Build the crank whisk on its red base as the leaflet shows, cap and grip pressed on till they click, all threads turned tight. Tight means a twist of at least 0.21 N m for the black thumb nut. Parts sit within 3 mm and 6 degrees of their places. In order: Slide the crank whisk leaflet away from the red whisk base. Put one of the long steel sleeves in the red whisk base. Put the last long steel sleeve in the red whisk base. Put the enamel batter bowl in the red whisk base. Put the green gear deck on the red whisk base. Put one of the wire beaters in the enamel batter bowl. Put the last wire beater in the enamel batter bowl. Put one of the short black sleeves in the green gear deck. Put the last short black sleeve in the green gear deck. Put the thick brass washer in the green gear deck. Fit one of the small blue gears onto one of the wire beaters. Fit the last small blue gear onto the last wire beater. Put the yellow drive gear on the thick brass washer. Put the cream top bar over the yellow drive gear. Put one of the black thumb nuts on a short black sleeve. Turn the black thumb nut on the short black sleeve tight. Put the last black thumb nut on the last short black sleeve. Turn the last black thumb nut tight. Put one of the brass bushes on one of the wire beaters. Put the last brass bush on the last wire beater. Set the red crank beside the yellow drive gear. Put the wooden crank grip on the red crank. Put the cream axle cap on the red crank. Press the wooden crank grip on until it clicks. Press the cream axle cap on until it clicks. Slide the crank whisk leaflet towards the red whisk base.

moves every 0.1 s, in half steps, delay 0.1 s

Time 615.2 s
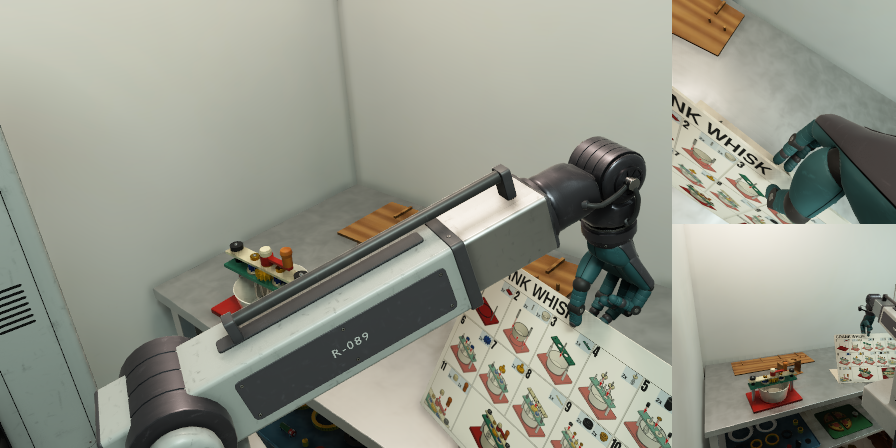C528 R571646441458588478578548540023t515528622i524565623m506566622r492532578l482532571e549595428

Rt500504500i500495499m500496500
Rt500504500i500496499m500495500
Rt500504500i500499500m500495500
Rt500504500m500495500
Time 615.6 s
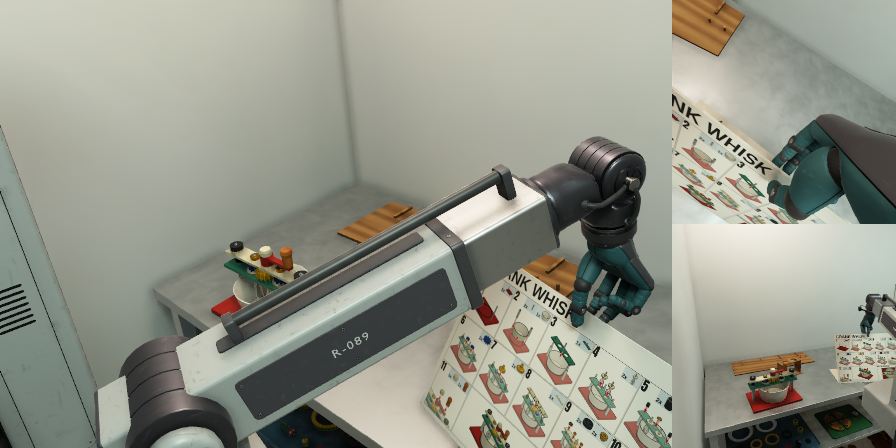C528 R571646441458588478578548540013t515533622i524560622m506562623r492532578l482532571e549595428

Rt500504500m500495500
Rt500504500i500499500m500495500
Rt499502500i500497499m500495500
Rt500499500i500496499m500496500
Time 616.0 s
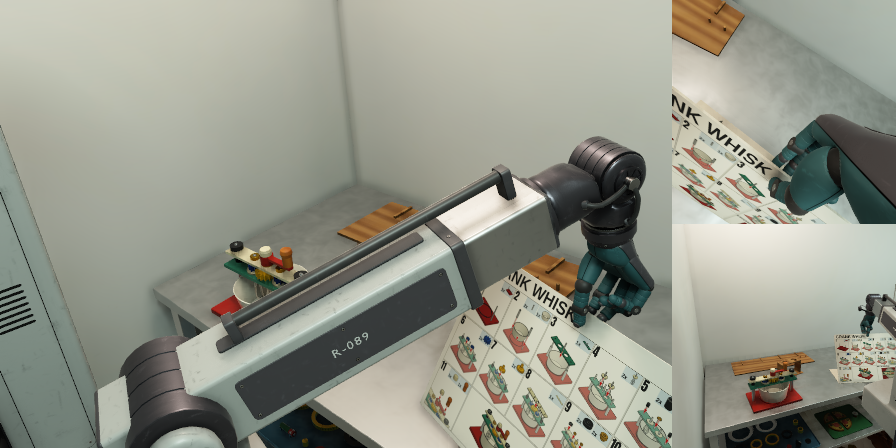C528 R571646441458588478578548540006t515536622i524560622m506555623r492532578l482532571e549595428

Ri500496499
Ri500502501m500499500
Ri500502501
Ri500499500
Ri500496499
Ri500495499
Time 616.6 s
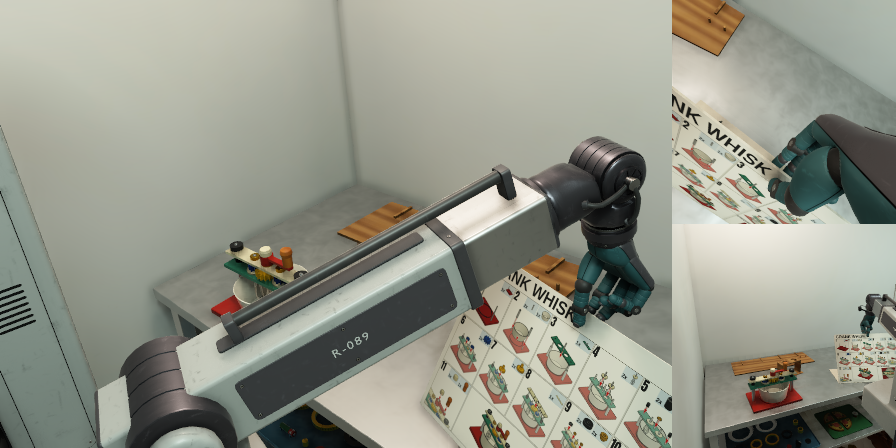C528 R571646441458588478578548540005t515535622i524558622m506552623r492532578l482532571e549595428

Rt500506499i499498500m500497499
Rt501516494i498495498m499492496r500499496l501500497
Rt503524489i497491497m499488493l502499496
Rt503526487i498490496m499486492r500499496
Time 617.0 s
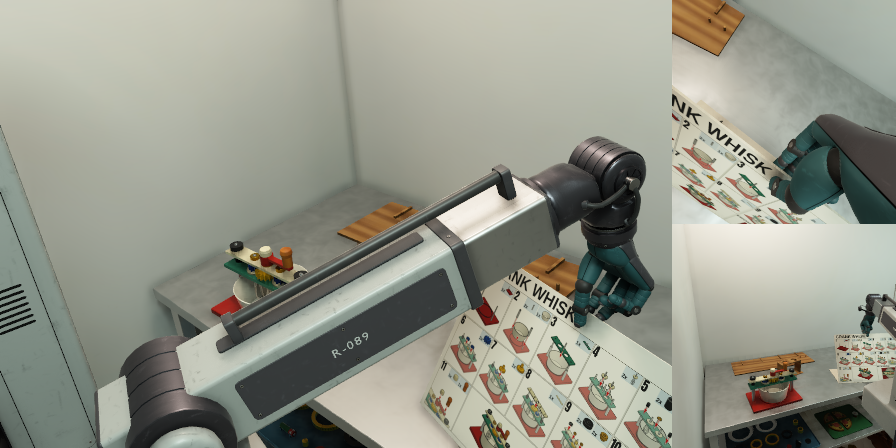C528 R571646441458588478578548540000t515538622i523552620m506552623r492531577l482532569e549595428

Ri498490496m498485491r500499496l502499496
Rm497485492r500499496l501499496
Rm499485492r500499496
Rr500499496l501499496
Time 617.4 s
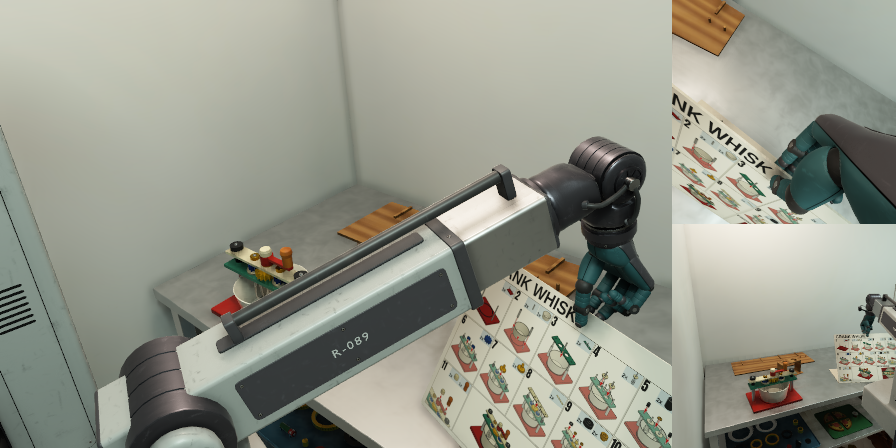C528 R571646441458588478578548540000t515539621i522552620m507551623r492530573l483531564e549595428

Rr500499496l501500496
R499500502
R494500508r500499496l501500498
R484498516r500499496l500500498
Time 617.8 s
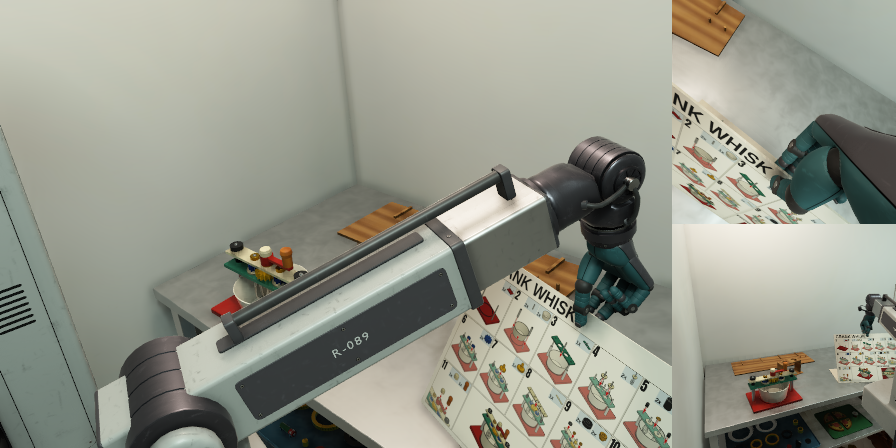C528 R570646441458588478578548540000t515539621i522552620m506551623r492529569l484530560e549595428

R474496525
R466496535
R456498544499498502500r499500497l500501499
R448500551499496502500
